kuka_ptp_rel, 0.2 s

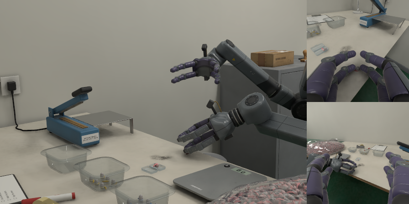R joints 4 12 6 128 86 -80 46, 579 -62 238, 28 95 -12, 96 -29 -2, 151, tips 22 -87 176, 22 87 176, -22 87 176, -22 -87 176. L joints -10 41 -36 127 -27 -54 154, 602 166 38, 88 -2 -47, -3 -100 0, 10, tips 22 14 176, 22 -15 176, -22 -15 176, -22 15 176. Torso joints 542. Camera 495 1529 469, 15 -97 -20, -99 -15 -3

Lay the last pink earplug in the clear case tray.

L: PTP_REL {A1 -0.10, A2 -0.09, A3 0.11, A4 0.05, A5 0.03, A6 0.01, A7 -0.14}
L: GRIP(0.0)
L: SET_thumb({thumb_x 0.0, thumb_y -3.9, thumb_z 0.0})
L: SET_index({index_x 0.0, index_y 3.5, index_z 0.0})
L: SET_middle({middle_x 0.0, middle_y 3.5, middle_z 0.0})
L: SET_ring({ring_x 0.0, ring_y -3.5, ring_z 0.0})
